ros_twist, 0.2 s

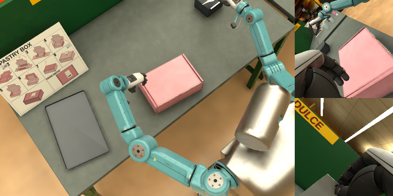R 751 -455 193, 77 -4 -63, 63 -3 77, 0, tips 14 41 123, 19 51 125, 4 52 125. L 651 159 169, 9 -10 -99, -1 100 -10, 38, tips 15 -21 125, 21 -73 125, 4 -74 126. Base. Camera 66 491 1527, 34 -22 -91, -65 -76 -6

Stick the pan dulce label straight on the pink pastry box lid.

right_twist: {linear: {x: -0.092, y: 0.196, z: -0.001}, angular: {x: 0.05, y: 0.68, z: -0.02}}
right_gripper: {position: 0.000}
right_thumb: {thumb_x: 0.000, thumb_y: 0.000, thumb_z: 0.000}
right_index: {index_x: 0.000, index_y: 0.000, index_z: 0.000}
right_middle: {middle_x: 0.000, middle_y: 0.000, middle_z: 0.000}
left_twist: {linear: {x: 0.000, y: 0.000, z: 0.000}, angular: {x: 0.00, y: 0.00, z: 0.00}}
left_gripper: {position: 0.037}
left_thumb: {thumb_x: 0.000, thumb_y: 0.000, thumb_z: 0.000}
left_index: {index_x: 0.000, index_y: 0.000, index_z: 0.000}
left_middle: {middle_x: 0.000, middle_y: 0.000, middle_z: 0.000}
cmd_vel: {linear: {x: 0.000, y: 0.000}, angular: {z: 0.00}}
